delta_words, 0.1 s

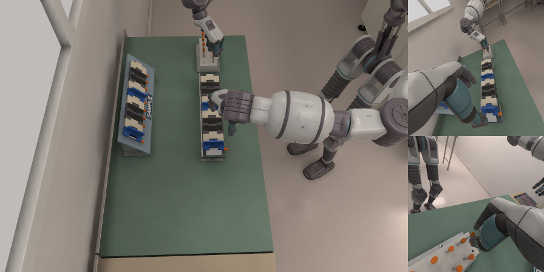R 55 1162 1174, 0 100 0, 60 0 -80, 9, tips 21 37 153, 23 79 155, 9 54 93. L 80 1013 700, 0 100 0, 39 0 -92, 94, tips 21 0 153, 30 -115 155, 6 -115 155. Base. Camera 1282, 1 85 53, 100 -1 0

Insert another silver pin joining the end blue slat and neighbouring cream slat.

R down 16 tipaway 0 close 2t501500500i501497500m500500500 L right 0 tipaway 0 open 1t500500500m500499500 B500500500
